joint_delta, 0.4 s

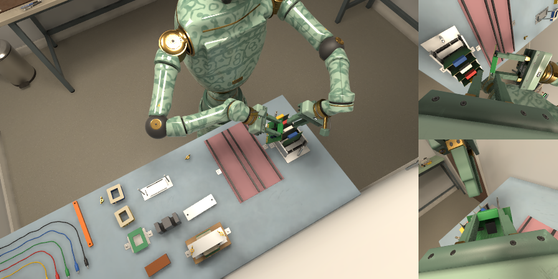R joints 75 45 -86 124 46 -47 60, 482 -24 177, 54 67 -51, 76 -64 -3, 43. L joints 82 14 -62 65 145 -124 54, 507 26 212, -35 -43 -83, -56 -61 56, 26. Torso joints 362. Base. Camera 809 -456 1175, -39 16 -91, 50 86 -7

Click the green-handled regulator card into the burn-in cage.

R485494501484459568449490 L479511510512494542524500 B500500500
